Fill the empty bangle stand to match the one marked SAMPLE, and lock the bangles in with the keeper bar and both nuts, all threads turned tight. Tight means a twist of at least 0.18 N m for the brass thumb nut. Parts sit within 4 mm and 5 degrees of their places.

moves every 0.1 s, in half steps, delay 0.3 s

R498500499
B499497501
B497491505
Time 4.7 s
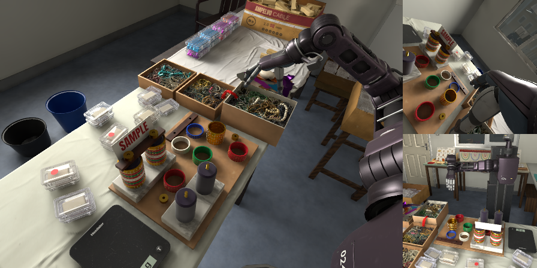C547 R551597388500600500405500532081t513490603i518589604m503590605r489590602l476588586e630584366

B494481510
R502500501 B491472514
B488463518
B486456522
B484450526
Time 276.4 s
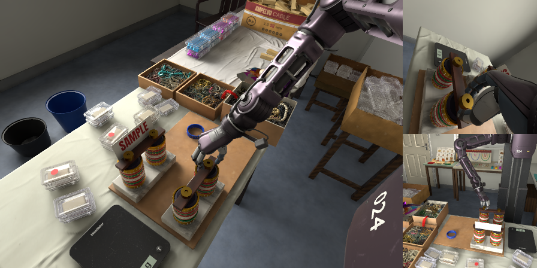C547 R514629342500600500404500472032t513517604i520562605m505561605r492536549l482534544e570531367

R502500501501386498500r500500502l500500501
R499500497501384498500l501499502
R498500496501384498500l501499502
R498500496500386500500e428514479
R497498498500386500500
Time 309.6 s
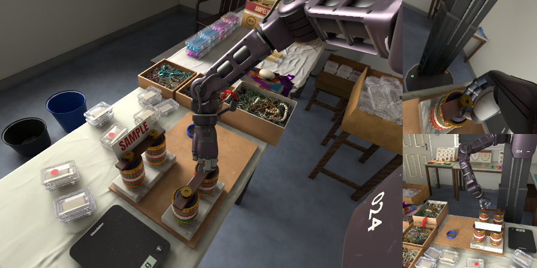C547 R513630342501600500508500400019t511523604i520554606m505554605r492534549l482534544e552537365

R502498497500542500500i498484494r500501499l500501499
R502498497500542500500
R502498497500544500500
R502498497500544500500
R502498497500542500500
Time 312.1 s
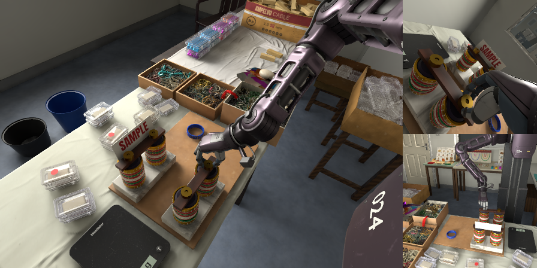C547 R513630342500600500405500530018t509523604i522553605m504554605r491536547l482535543e571537365

Rt512526490
R499498497500504500500t513533484i495480491m500487494
R499498495500512500500t513534483m500486494
R499498495501520498500i496479491
R499498495501522498500t513535482i497480491
R499498495500516500500
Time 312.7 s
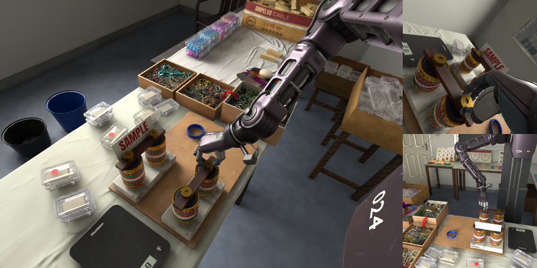C547 R513630342500600499402501520018t511523604i522553605m504553605r491536547l482535543e572536365

Rt514534482i495479490
R499498495500504500500i499479491
Rt515535482i502480492
hold
Ri495478491
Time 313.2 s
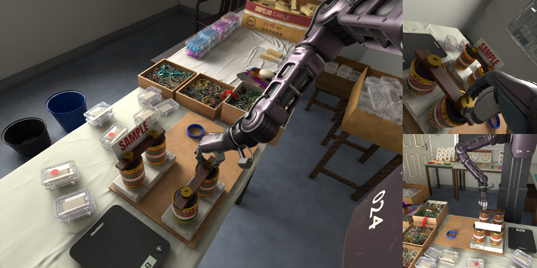C547 R513630342501600499406501533018t509523604i517554605m504553605r491536547l482535543e571538365

hold
R499498495500500500500
Ri494477490
Ri493476489m501492496
hold
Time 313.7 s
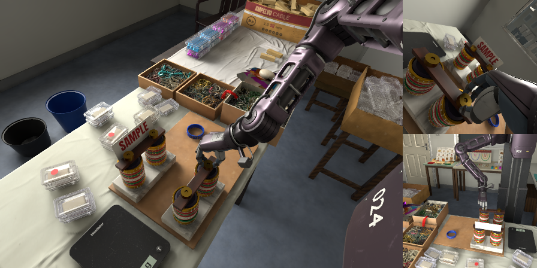C547 R514630343501600500406501535017t513523604i523554605m504551605r491536547l482535543e571538365

Rt507522492i497485495m501496498
Rt501504499i498497499m500499499
Rt499498500i498502500m499502500
Rt500496500i499504500m499504500
Rt501493500i499507500m499509501r500499501l500499501
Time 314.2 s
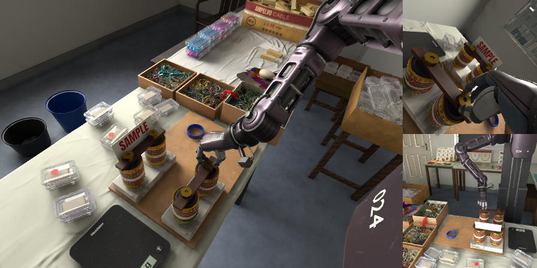C547 R514630343500600500406500535016t514523604i523555606m504549604r491536547l482535543e572538365

Rt501493500i499507499m501512501r500500503l500500502
Rt500497501i499503500m502511501r500499505l500499503
Ri499500500m502504501r500499503l501498503
Rt499501500m501500500r501498503l501498504
Rt499501500r501499503
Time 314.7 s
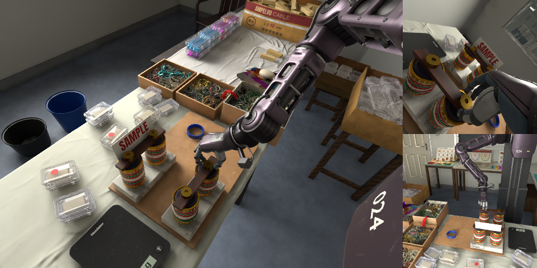C547 R513630342500600500406500534032t514516604i521562606m503558605r491535549l481535544e571538365

Rl500500503
Rr500500502
hold
hold
hold
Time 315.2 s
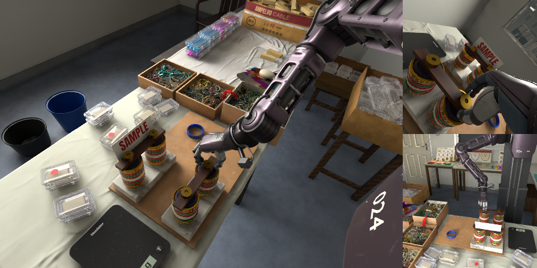C547 R513630342500600500406501534034t513516605i520562606m505562605r492534554l482533549e572538365

R500500500
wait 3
R498498496
R496498495502494501500
R496498495502466501500
R499498497500438500500
R501498498500424500500
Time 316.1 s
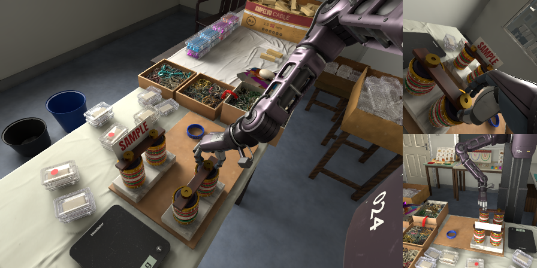C547 R513630343500600500406501534034t513516605i520562606m505562605r492534555l482533550e572538365

R500498500500422500500
R498498499500422500500
R498498499498426499500
R498500499499452497500
hold
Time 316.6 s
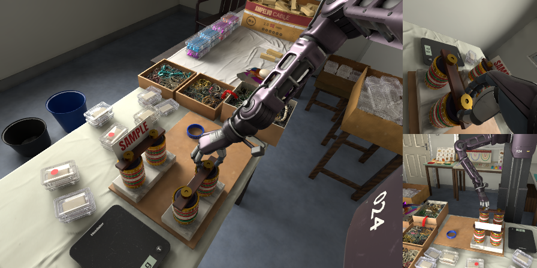C547 R513630342500600501401500484034t513516605i520562606m505562605r492534555l482533550e572534366

hold
R502498497500500500500
Rt500505500i500494500m500496501
R500498496
R500500496500502500500t500505500i500494500m500495500
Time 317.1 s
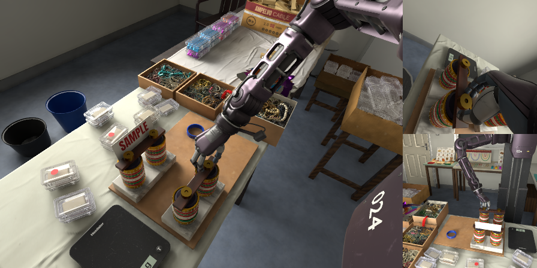C547 R513630342501600500413501450034t513516605i520562606m505562605r492534555l482533550e566531367

Rt500505500i500494500m500494500
R502500497500502500500t500500499m500494500
Rt500501499i500497499m500499499
R501500498500502500500t501515496i499492497m500494497r500500499l500500499
Rt503529490i498486495m500488494r500500498l501500498
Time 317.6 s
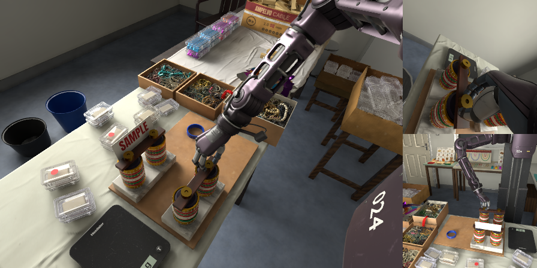C547 R513630342500600500413501451023t513521605i520556606m505557606r492534555l482533550e567531367

R501498498t505536484i497481493m500483492r500500497
R499498497500502500500t505532486i497482493m500485493l501500498
Rt504526490i497485495m499487495r500500498l501500498
Rt505529488i496483494m498485494r500500498l500500498
R500498496500502500500t506532485i496482493m498484492r500500498l500500498
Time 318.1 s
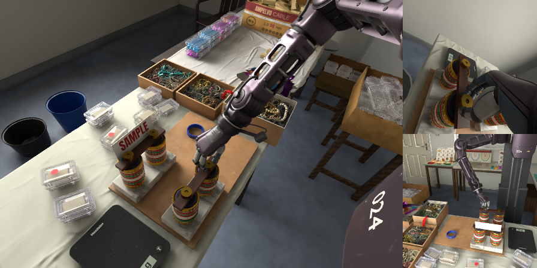C547 R513630342500600500412500452019t512523604i521555605m506555605r492534553l482533548e567531367

R499498497500512500500t505526490i497485495m500488495r500500498l500500498
R501498498500520500500m501488494r500500498
R501498498502524501500t507530487i497483494m501486494r499501498l500501498
R499498497502524501500t508533485i496482493m499484492
R499498497500524500500t509534483i496481492m498482491
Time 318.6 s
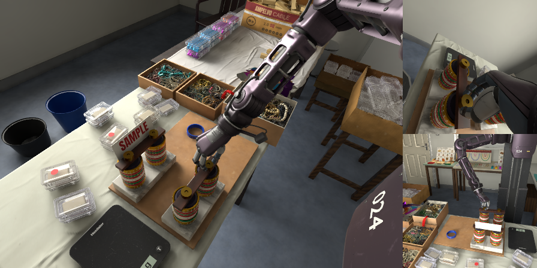C547 R513630342500600500411500454018t511523604i521554605m504554605r492533550l482533546e568531367

R499498497500524500500t511534483r500501499l500501499e505502499
R500498500500518500500
R497498501500512500500
R498500499500496500500
hold
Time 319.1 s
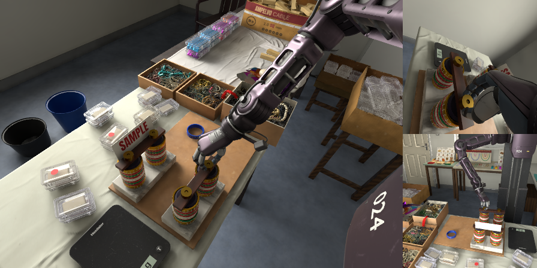C547 R514630342500600500403500475018t507524604i521553605m503555605r491535548l482534543e571533366

hold
hold
hold
R499498502500508500500
R499498502500514500500
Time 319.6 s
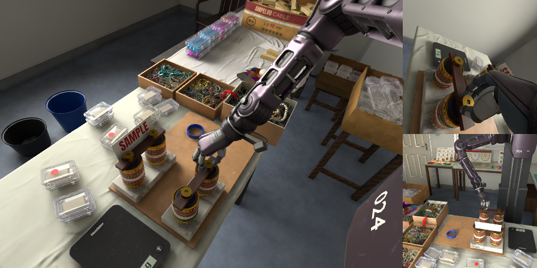C547 R514630341500600500403500475017t513524604i521552605m502555605r492535547l482535543e571533366

R499498502501518498500
R499498502502518501500
R499498502502512501500
hold
hold
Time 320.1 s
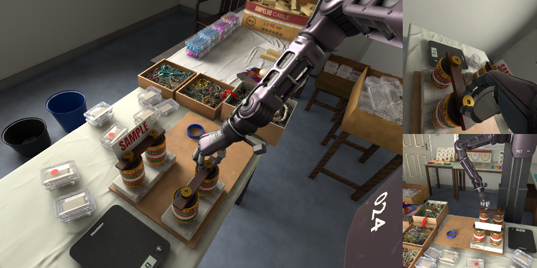C547 R514630341501600500401501484017t512524604i521552605m502556605r492535547l482535543e572533366

R498500499500500500500
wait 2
Rt509533484m502480490r500501499
R498500499500500500500
hold
Rm497481491
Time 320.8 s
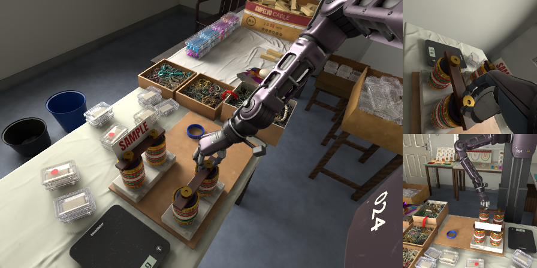C547 R514630341500600500401500486017t511525604i521552605m502556605r492535547l482535543e572534366

hold
hold
hold
hold
Rt507523491i497489496m502486494
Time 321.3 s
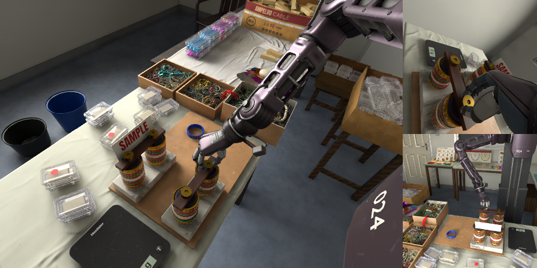C547 R514630341500600500401500486017t511524604i521551605m503556605r492536547l482535543e572534366

R499498502500504500500t502506499i499497499m501497499
R498498503t500499500i500501500m500501500
Rt500497500i501503500m499503500
Rt501493500i500507500m499506500r500500501l500500501
Rt501481500i500520500m500519500r500500503l500500502
Rt501476500i499529499m502523500r500497504l500499502
Rt501483500i499520500m503515500r500498505l500498504
